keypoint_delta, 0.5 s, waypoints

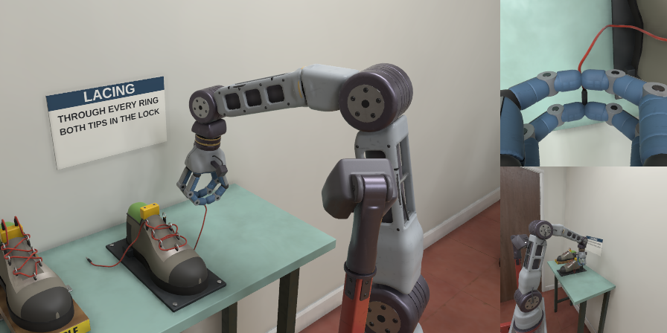R -106 579 1064, -11 99 3, -84 -8 -54, 0, tips 19 -8 130, 18 5 130, -18 8 131, -18 -6 131. Base. Camera 697, 1 41 91, 100 -2 0

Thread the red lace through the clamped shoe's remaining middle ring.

R488591517537499482540503478t500501499i500498499m500496498r500504498 B500500500
